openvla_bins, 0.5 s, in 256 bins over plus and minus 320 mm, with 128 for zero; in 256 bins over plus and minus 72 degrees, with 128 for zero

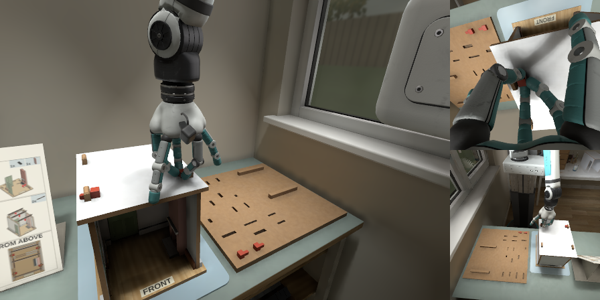R -93 45 467, -5 91 41, -82 -28 51, 9, tips 0 -13 145, 92 -30 144, 5 8 144, -9 12 146, -89 -29 145. Base. Camera 469, 5 -93 -36

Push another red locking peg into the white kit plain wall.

129 128 128 128 128 128 0 128 129 128 128 128 128 128 128 128 128 128 128 128 128 128 128 128 128
